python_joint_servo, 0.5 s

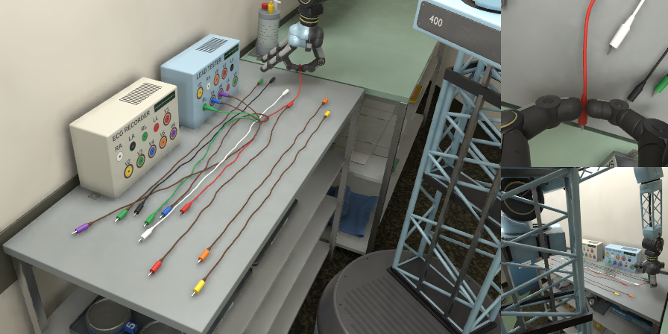R joints 87 62 0 105 -9 6 -46, 87 -645 56, -1 -13 -99, 85 -52 6, 2, tips 0 -15 156, 30 122 159, 0 11 159, -30 123 159. Torso joints 756. Base. Camera 1052 678 790, -42 -70 -57, -87 49 4
arm.servo_j([1.520, 1.088, -0.001, 1.825, -0.165, 0.098, -0.802])
arm.gripper.move(0.002)
arm.move_thumb(0.000, -0.015, 0.156)
arm.move_index(0.030, 0.122, 0.159)
arm.move_middle(0.000, 0.011, 0.159)
arm.move_ring(-0.030, 0.123, 0.159)
torso.move(0.756)
base.move(0.000, 0.000, 0.000)

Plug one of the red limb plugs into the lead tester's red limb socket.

arm.servo_j([1.498, 1.048, 0.127, 1.874, -0.400, 0.111, -1.054])
arm.gripper.move(0.000)
arm.move_thumb(0.000, 0.005, 0.143)
arm.move_index(0.030, 0.126, 0.156)
arm.move_middle(0.000, -0.020, 0.135)
arm.move_ring(-0.030, 0.127, 0.154)
